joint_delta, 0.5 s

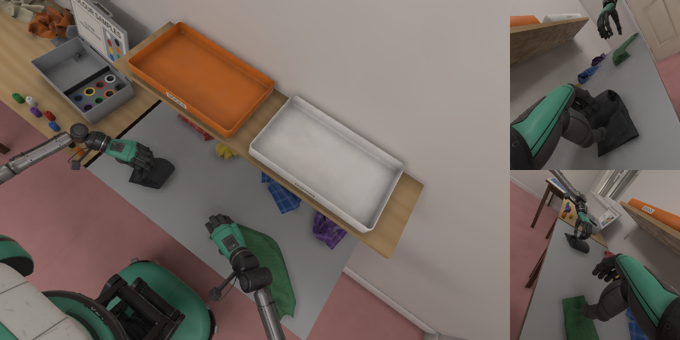R joints 72 68 -81 123 100 -29 -32, 430 -75 123, 12 32 -94, 32 88 34, 60, tips 15 9 124, 21 84 125, 4 85 125, -13 85 122, -28 86 110. L joints 13 62 -16 88 127 -59 -86, 471 297 39, 17 -41 -90, -36 82 -44, 35, tips 15 -22 124, 21 -71 125, 4 -72 125, -13 -72 121, -28 -74 109. Torso joints 224. Base. Camera 322 -179 978, 38 15 -91, 58 -81 11

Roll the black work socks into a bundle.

R500500500500501500499501t500500500i500500500m500500500r500500500l500500500 L592563441563393476645556t500529500i500471500m500471500r500470500l500475497 B500500500
